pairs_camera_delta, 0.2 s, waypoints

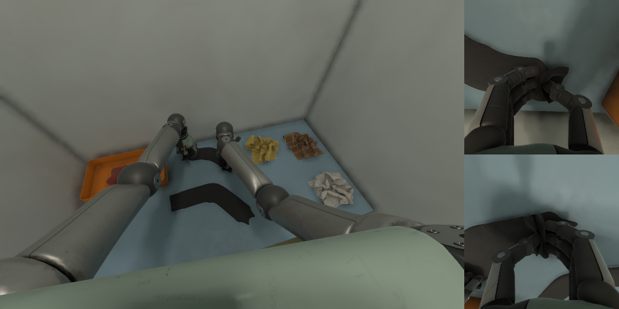R -31 37 893, 0 58 82, 73 55 -39, 7, tips 0 -11 141, 23 14 145, 0 14 145, -23 13 145. L -237 -5 923, 2 58 82, -97 19 -12, 7, tips 0 11 141, 23 -14 145, 0 -14 145, -23 -14 144. Base. Head -9 54. Camera 1565, 0 -58 -81

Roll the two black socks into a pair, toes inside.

R: position x=-4 y=-1 z=+5 rotation rx=+0.5 ry=-0.6 rz=-0.4 grip=-6 thumb thumb_x=+0 thumb_y=+5 thumb_z=+0 index index_x=+0 index_y=-4 index_z=+0 middle middle_x=+0 middle_y=-4 middle_z=+0 ring ring_x=+0 ring_y=-4 ring_z=+0 | L: position x=+6 y=+2 z=+3 rotation rx=-0.1 ry=-0.1 rz=+0.0 grip=-7 thumb thumb_x=+0 thumb_y=-4 thumb_z=-1 index index_x=+0 index_y=+4 index_z=+0 middle middle_x=+0 middle_y=+4 middle_z=+0 ring ring_x=+0 ring_y=+4 ring_z=+0 | base forward=+0 left=+1 turn_left=+0.0
